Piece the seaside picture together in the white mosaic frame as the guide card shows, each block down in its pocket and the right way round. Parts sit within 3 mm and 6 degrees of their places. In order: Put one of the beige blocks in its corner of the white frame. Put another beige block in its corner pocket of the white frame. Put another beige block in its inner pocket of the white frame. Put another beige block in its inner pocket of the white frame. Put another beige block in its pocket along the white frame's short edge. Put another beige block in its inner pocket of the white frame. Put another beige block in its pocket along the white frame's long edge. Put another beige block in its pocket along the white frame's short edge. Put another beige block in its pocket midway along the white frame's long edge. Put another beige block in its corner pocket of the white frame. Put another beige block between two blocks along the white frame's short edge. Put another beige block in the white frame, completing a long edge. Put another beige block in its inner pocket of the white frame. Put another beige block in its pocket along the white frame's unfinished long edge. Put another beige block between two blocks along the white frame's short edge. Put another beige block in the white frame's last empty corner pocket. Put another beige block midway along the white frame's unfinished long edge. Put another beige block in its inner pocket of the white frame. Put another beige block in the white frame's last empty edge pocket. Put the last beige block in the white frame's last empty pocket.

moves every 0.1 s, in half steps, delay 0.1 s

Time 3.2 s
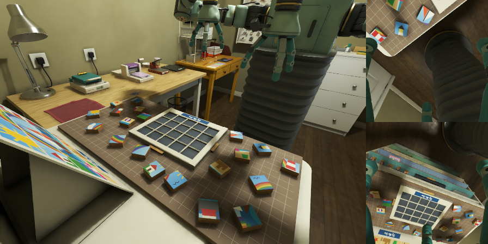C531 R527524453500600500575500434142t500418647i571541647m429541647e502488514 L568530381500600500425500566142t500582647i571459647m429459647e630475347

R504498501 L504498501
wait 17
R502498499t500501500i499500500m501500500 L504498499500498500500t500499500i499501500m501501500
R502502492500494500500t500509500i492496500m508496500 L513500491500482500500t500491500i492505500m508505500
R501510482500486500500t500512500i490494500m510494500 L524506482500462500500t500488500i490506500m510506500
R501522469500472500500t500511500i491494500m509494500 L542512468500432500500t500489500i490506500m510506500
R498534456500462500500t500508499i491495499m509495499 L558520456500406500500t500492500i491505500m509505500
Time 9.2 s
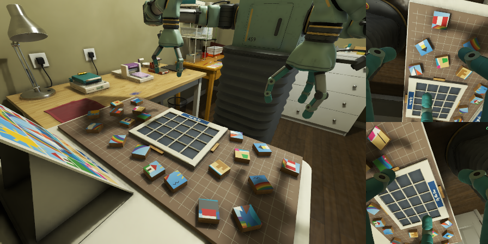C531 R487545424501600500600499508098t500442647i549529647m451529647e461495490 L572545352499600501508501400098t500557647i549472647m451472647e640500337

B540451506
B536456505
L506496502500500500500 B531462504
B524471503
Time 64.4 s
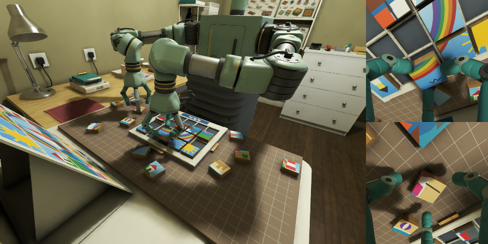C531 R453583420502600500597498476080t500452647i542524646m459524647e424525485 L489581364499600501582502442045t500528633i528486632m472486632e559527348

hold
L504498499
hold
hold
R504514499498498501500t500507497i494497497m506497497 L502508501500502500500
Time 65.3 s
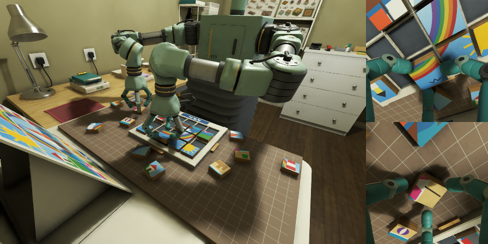C531 R454587420501600499597498477059t500462640i532519639m468519640e425527485 L489584364499600501581501442045t500528633i528486632m472486633e559528348

Ri497498496m503498496 L504512501
Rt500499501
Rt500501499i499499498 L504502501
Rt500502498
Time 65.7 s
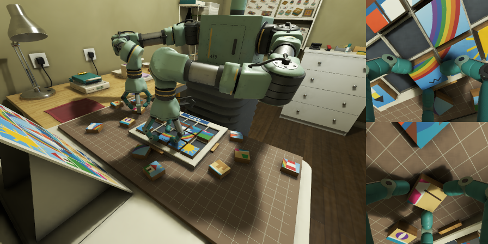C531 R454589419501600499597498477050t500466635i528516633m472516633e425528485 L489587364499600501581501442045t500528633i528486632m472486633e559530348

Rt500502501i498499499m502499499
Rt500502503i495497499m505497498 L502498501
Ri494497498m506497498 Lm514503493
Rt500499500i500501500m500501500
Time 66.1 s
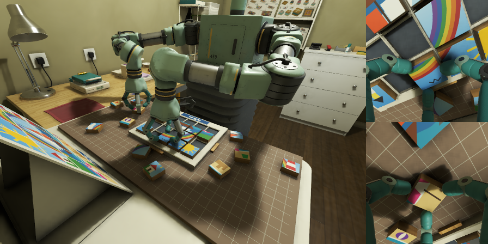C531 R454589420501600499597498477048t500468635i528515633m472515633e425528485 L489587364499600501581501442045t500528633i528485632m472486633e559530348

Rt500500496
Ri499502500m502502499 Lt500497499i488504494m513504494
Rt500509498i500501500m500501500 Lt500499500i494502498m506502498
Rt500501500i498499499m502499499 Lt500501500i500499500m499500500
Rt500502499i494497497m506497497 L502494501t500502500i502499501m498499501
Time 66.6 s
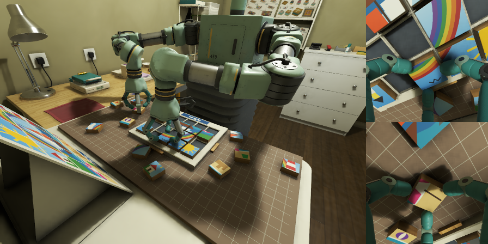C531 R453589420501600499597498477047t500469633i528516633m472516633e425528485 L489587364499600501581501442045t500528633i528486633m472486633e559530348

Rt500503497i490494495m510494495 L502490501t500503500i503498503m497498503
Rt500506497i488494495m512494495 L502478501t500505502i504498505m496497505
Rt500505498i488495495 L504464501t500507507i509494513m491494513
R504496499m512495495 L518462497t500516514i509494510m491494510
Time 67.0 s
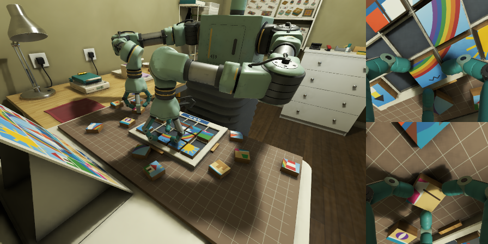C531 R453589419501600499597498477045t500472632i528514632m472514632e425528485 L489586364499600501581501442049t500530633i530484634m470485634e559529348

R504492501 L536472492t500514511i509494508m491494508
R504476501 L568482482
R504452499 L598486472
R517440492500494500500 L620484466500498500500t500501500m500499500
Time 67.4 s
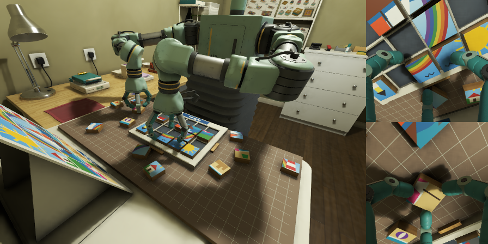C531 R454589420501600499597498477044t500472632i528514633m472514633e425528485 L493581363499600501581501442077t500546646i541477646m459477646e563527346

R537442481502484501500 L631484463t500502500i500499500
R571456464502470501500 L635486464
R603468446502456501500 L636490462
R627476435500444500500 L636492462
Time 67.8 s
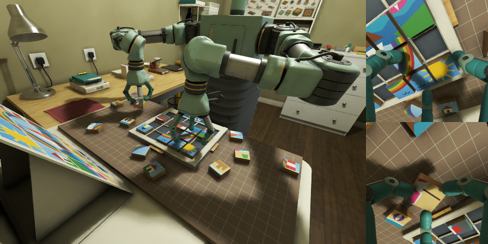C531 R456581418501600499598499481044t500472632i528514633m472514633e425523480 L510579358498600501582502442079t500547646i541476647m459477646e582526340

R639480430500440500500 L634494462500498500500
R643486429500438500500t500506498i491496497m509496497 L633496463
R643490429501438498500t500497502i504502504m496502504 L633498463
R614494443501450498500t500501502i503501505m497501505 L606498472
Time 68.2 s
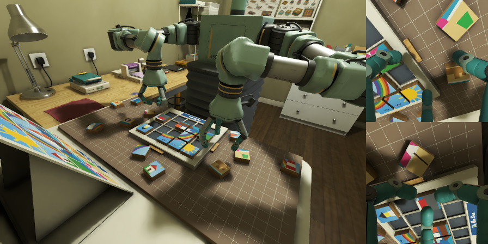C531 R479577406501600500599499515024t500477630i516509628m484509628e432521459 L534578351498600501582502443080t500548646i541476647m459477646e604525338

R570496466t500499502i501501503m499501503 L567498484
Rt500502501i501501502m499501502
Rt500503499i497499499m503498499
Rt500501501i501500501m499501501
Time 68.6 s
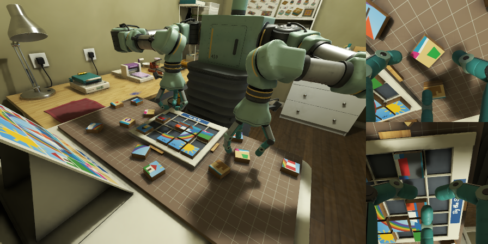C531 R494577399501600501593498536026t500477632i518510632m482510632e440520445 L548579347498600501582502443080t500548646i541476647m459477646e619524340

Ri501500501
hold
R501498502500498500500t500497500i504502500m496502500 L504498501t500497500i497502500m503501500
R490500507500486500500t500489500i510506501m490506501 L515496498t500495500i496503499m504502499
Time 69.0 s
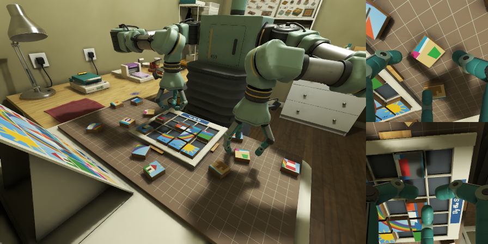C531 R493577399502600501593498536027t500478633i518510633m482511633e440520445 L548578347498600501582502443080t500548646i541476647m459477646e619524340

R475504516500468500500t500486506i517510511m483510511 L531496494500498500500t500495499i496503498m504502498
R452508528500440500500t500477513i517510512m483510512 L560496486500496500500t500495497i496502497m504502497
R435512538498414499500i512507510 L585496479500494500500t500494494i495502494m505503494
R423514544498396499500i509505505m491505505 L605496474500492500500t500497499i496502499m504503499
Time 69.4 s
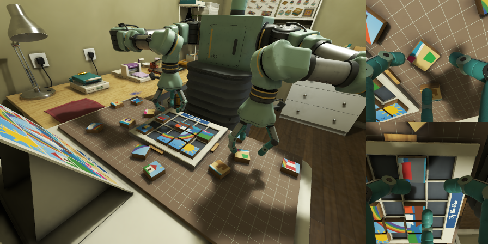C531 R490577401502600501587498549059t500464639i533519641m467519641e438519447 L552578346498600501583502444069t500543645i537479645m463479645e623523341

R418514547500386500500t500496503i505503503 L612496472500492500500t500499498i499501497m502501497
R416512547499384502500t500499501 L615496471500492500500t500497499i498502500m502501500
R416510545499386502500 L613496470500492500500t500493496i493504497m507504497
R428512540498402499500 L597496474t500499499i499500500m500500499
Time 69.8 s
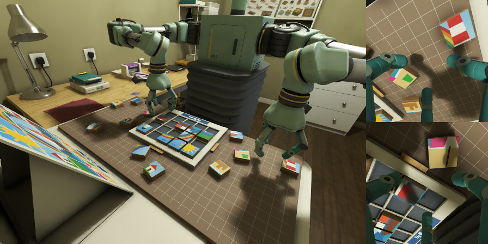C531 R479580406501600502552498585079t500452647i541524646m459524646e431514459 L567578342498600501585502447062t500540643i533481642m467481642e640521348

R443516531500422500500 L576496482499494498500t500502499i502499499m498499499
R465516521500452500500 L545496490i504498500
L522496496
hold
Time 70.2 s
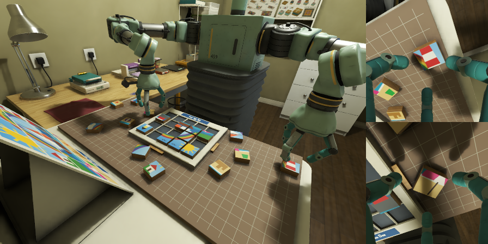C531 R468582412500600502502498600080t500452647i542524647m458524646e428511468 L582578338498600501587502450058t500538640i532482641m468482640e652519354

R499498504500498500500 L502496501500500500500
hold
hold
R499498502
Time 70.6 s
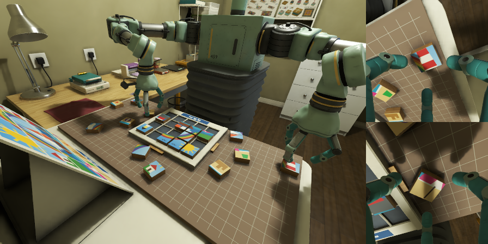C531 R467583413500600502495498600080t500452647i542524647m458524646e427511469 L584578337499600501587501450061t500539640i533481641m467481640e653518355

hold
hold
L497498503
L496498505
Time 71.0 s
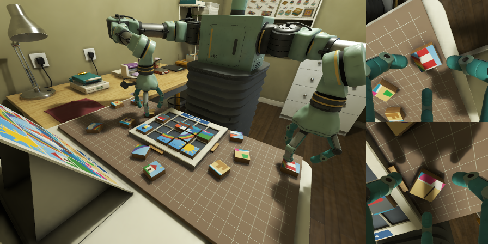C531 R466583413500600502495498600080t500452647i542524647m458524646e427511469 L584578337499600501587501450061t500539640i533481641m467481640e653518355

hold
hold
hold
R501514502t500504500i497498500m503498501
R503530503t500510493i490494491m510494491
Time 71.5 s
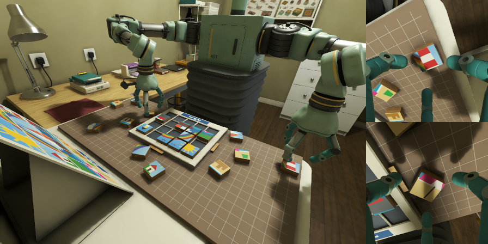C531 R467583413500600502495498600080t500452647i542524647m458524646e427511469 L583578338499600501587501450061t500539640i533481641m467481640e652518355

R503538505t500512490i490494491m510494491
R503530505t500512487i489494487m511494487
R501518504t500508495i498499500m502499500
Rt500503500i495497499m505497499
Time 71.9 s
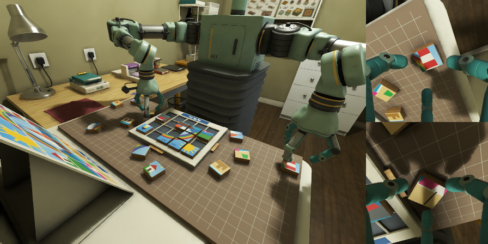C531 R467588413500600502495498600055t500464638i531518638m469518637e428514468 L583578338499600501587501450061t500539640i533481641m467481640e652518355

Rt500498502i498499497m502499497
Rt500498499
R499498502t500500496i503502501m497502501
Rt500503498i498500500m502499500
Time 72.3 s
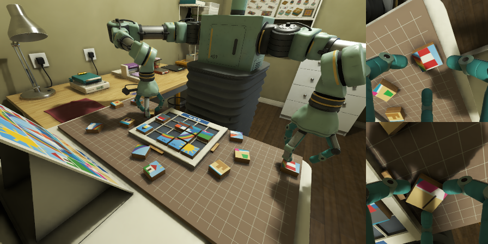C531 R467589413500600502495498600050t500466637i529516635m471516634e428515468 L583578338499600501587501450061t500539640i533481641m467481640e652518355

Rt500504500i493497499m507496499
Rt500508499i486493493m514492493
Rt500507497i488493493
Rm511495493
